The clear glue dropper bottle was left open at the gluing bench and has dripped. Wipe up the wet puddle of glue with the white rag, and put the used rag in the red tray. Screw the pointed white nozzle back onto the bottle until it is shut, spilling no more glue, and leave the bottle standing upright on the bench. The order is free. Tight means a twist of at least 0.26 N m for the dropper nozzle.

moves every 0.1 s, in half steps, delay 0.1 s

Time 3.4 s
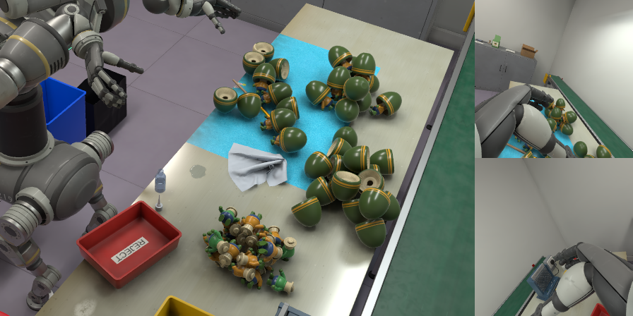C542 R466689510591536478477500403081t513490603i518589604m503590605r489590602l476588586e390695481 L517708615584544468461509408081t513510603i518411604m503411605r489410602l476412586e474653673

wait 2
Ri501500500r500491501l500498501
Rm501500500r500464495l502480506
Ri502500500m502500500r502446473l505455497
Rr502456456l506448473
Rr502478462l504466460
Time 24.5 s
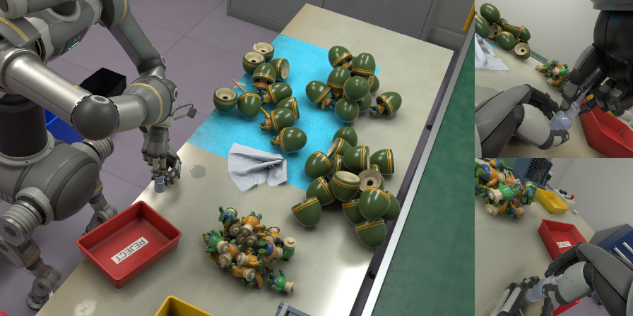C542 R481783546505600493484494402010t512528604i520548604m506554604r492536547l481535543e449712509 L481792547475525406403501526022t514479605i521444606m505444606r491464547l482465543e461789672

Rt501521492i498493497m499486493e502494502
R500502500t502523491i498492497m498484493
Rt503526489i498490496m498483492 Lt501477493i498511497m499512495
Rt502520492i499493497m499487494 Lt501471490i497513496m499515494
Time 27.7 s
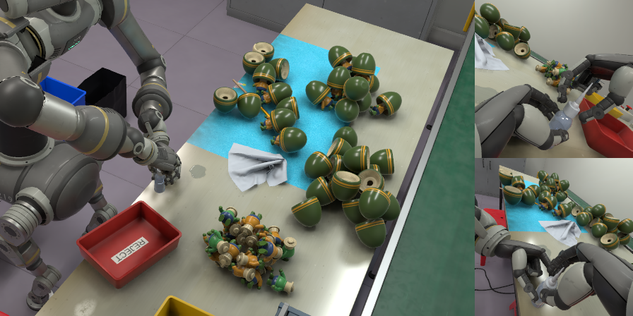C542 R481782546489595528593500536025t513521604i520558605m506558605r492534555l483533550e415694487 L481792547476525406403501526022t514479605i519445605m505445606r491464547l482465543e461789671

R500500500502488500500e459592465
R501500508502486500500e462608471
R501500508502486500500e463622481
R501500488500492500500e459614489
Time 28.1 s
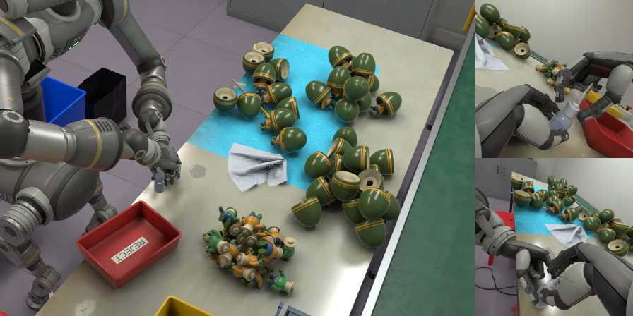C542 R481782548486595528589500545025t513521604i520558605m506558605r492534555l483533550e407717481 L481792547475525406403501526022t514478605i519445605m505445606r491464547l482465543e461789672

R500498480e468568496 L502510500
R501500490500500500500e488524499
hold
hold
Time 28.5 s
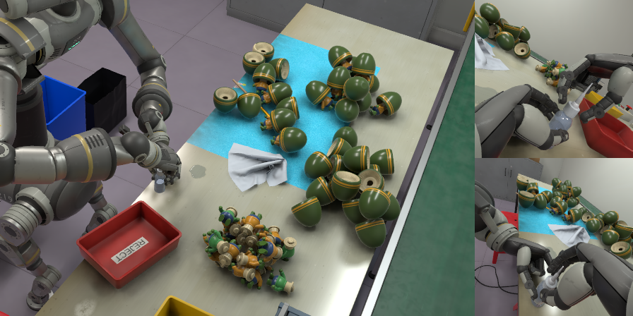C542 R481782546485595527588500547025t513521604i520558605m506558605r492534555l483533550e403726480 L481792547475525406403501526022t514479605i519444605m505445606r491464547l482465543e461789671

hold
hold
hold
R502502502
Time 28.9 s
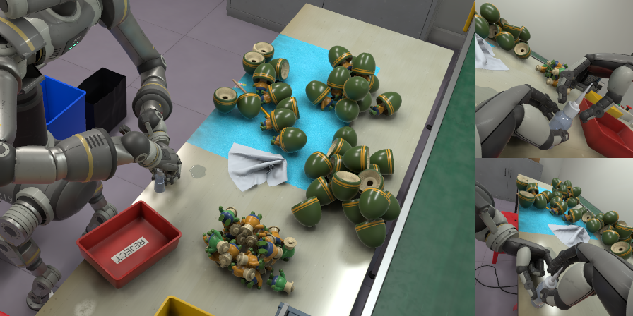C542 R481782546485595527588500547025t513521604i520558605m506558605r492534555l483533550e403726480 L481792547475525406403501526022t514479605i519445605m505445606r491464547l482465543e461789671

hold
hold
hold
Rt500502500i500498500m500497500e496514502
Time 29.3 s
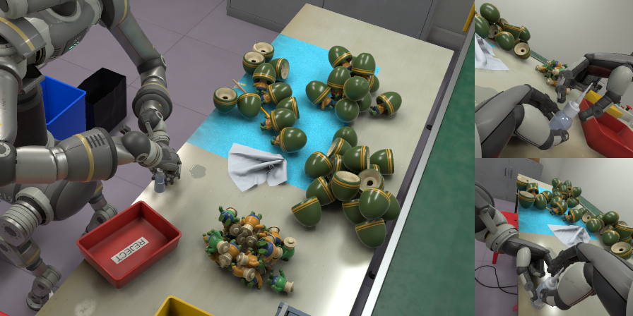C542 R481782546485595527588500547025t513521604i520558605m506558605r492534555l483533550e403726480 L481792547475525406403501526022t514479605i519445605m505445606r491464547l482465543e461789671

Rt500504500i500497500m500496500e494522502
Rm500496500e494524502
R500502500500504500500t500503500i500497500m500496500e494522502
R500502498500526500500t500498500i500497500m500496500e484512499
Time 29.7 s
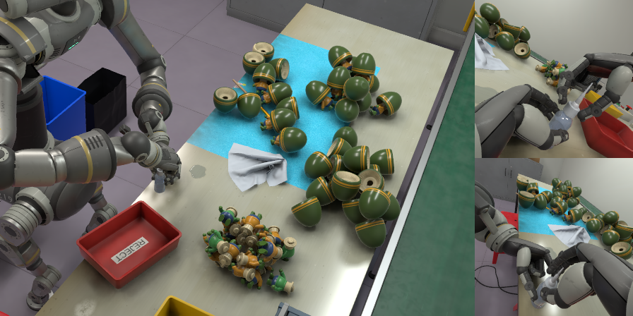C542 R481782546485595527588500547019t513523604i520555605m506554605r492534555l483533550e402730481 L481792547475525406403501526022t514478605i519444605m505445606r491464547l482465543e461789671

R498502498500552502500 L500510500502500500500
R498502500500570500500i500497501m500501500e476518498
R498502500500576500500t501507499i500499500m499496499 Lt500465484m500519491
R498502498500582500500t503525491i499490496m499487494r500500498l500500498
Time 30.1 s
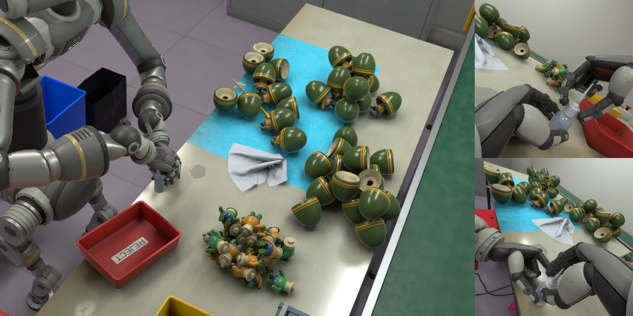C542 R481782546494595530599500517019t513522604i520552605m506553606r492534555l483533550e398732480 L481792547475525406403501526022t513479605i519445605m505445606r491464547l482465543e461789671

R500500500500588500500t505539480i497483492m498479489
R500500500500592498500t506540476i497482491m498477486r500500497
R500500500500594498500m497475486l501500498 Lt500466486i498515495m496518492
R498500500500594500500t504535480i498487494m497476487r500500498
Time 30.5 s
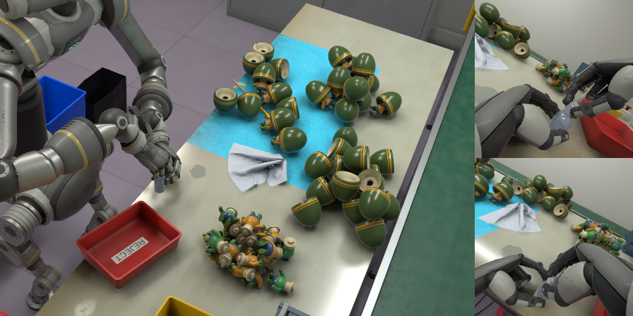C542 R481783546513595528590500456009t514529603i518547603m507553605r492534553l482533548e402741483 L481792547475525406403501526022t514479605i520445605m508445606r491464547l482465543e461789671

R498500502500594500500t502527486i499492497m498479489r500500498l501500498e592534549
R498500502500584502500t501527486r500500498l500500498e593506545 Lt500467486i499514495m499517492
R498502502500570502500m499481490r500500498l500500498e581486538
R498502504500558502500t500525488i499491497m500480491r499500498l500500498e584442529
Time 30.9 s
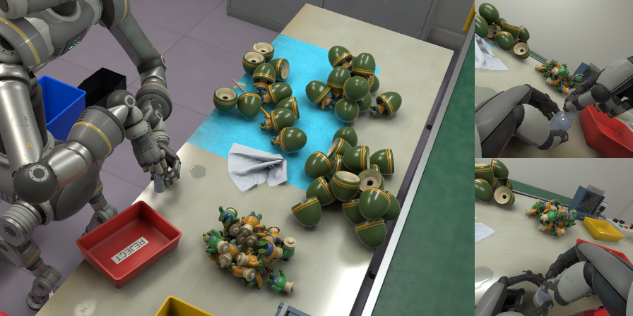C542 R481782546529595512538500408007t515530603i519545603m504553606r492534551l483533546e423747494 L481792547475525406403501526022t513479605i521445605m505445606r491464547l482465543e461789671

R500502504500556502500t498520492i499495499m499482493r499500498e588404525 Lt501468487i497512496
R500502500500558502500t498517493i499497499m496483493l500501499e582398532
R498502498500554502500t498510497i500501500m498485494r500501498l500501499e564422535 L504510500
R498502500500540502500t498507498i500502501m499487495r500501499e540454527 Lt502466486i498513496
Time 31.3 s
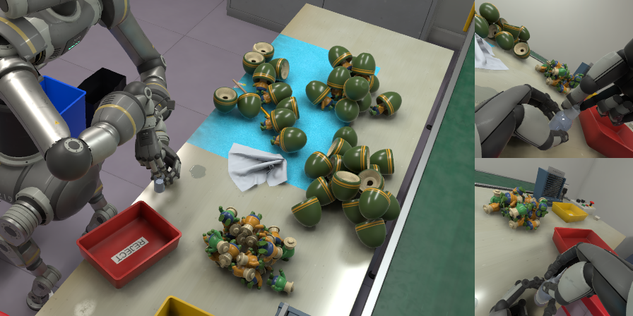C542 R481782546532595499497500400008t513530603i519546604m505554607r492533549l482533544e440728500 L481792547475525406403501526022t513479605i520445605m506445606r491464547l482465543e461789671

R500502502502526502500t498505499i500503501m499488495r500501499l500501499e523476518
Rt498502499i500504501m499490496r500501500
Rt498504499i500502500r500502500l500501500
Rt499507498i500499500m499487495
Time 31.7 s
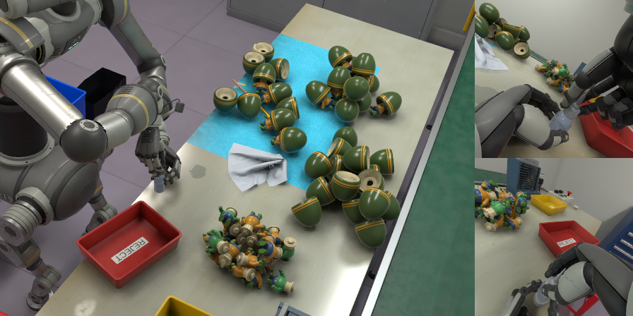C542 R481782546531595494481500402012t513527604i520549605m505554607r492534548l482534543e443725502 L481792547475525406403501526022t513479605i521445605m506445606r491464547l482465543e461789672

Rt499513496i499494498m499485493
R500500500500500500500t500519493i499491497m499482492
Rt500519493
Rt500519493i499495498r500500499
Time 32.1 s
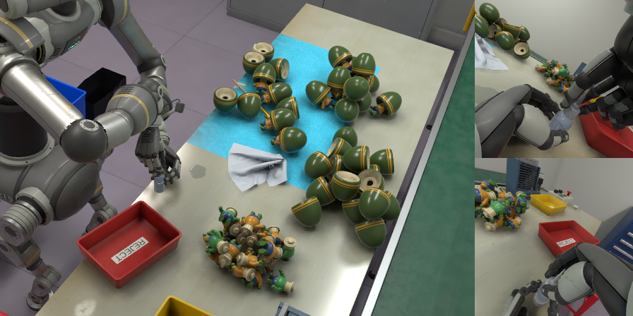C542 R481782546531595493481499402010t513527604i520546604m507553607r492536548l482535543e443725502 L481792547475525406403501526022t513479605i521445605m506445606r491464547l482465543e461789672

Rm497482491
Rt500514495i499497499m498487494
R500502502t500504499i500499500m500496499r500500501e500492500
R498504502502498502500t500499500i501500500m502500500e502486500
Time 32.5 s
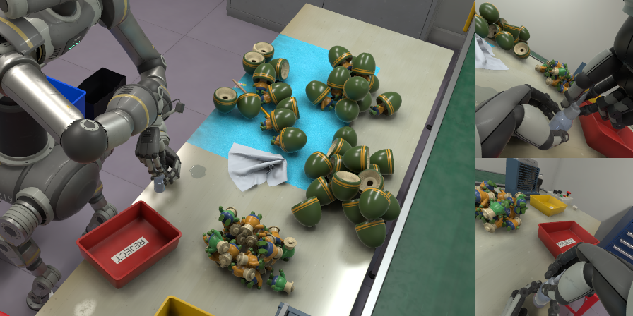C542 R481782546531595493481499402009t514528604i519546604m505553607r492536547l482535543e443724503 L481792547475525406403501526022t513479605i521445605m506445606r491464547l482465543e461789672

Rt499499500i500501500m501501500e504484500 Lt502467487
R500502502502492500500t499499500e502476498
R500502502502466500500i499501499m501500499e489464487
R500502500502438502500t498496500i500502499m501502499
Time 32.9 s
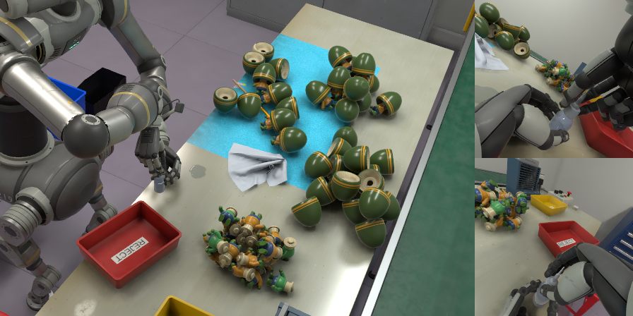C542 R481782546531595495486499401014t514526604i520549605m507555607r492536548l482535543e443719502 L481792547475525406403501526022t514479605i521445605m506445606r491464547l482465543e461789672

R500502498502418502500t498493500i500507500m500506499r500500501l500499502
R500502498502408502500i500509500m499506498l500498503
R500500500502404500500t500497500i500508501m498502499r500497503l501498503e420462442
R502500498502402500500i500503501r500499503l501498503
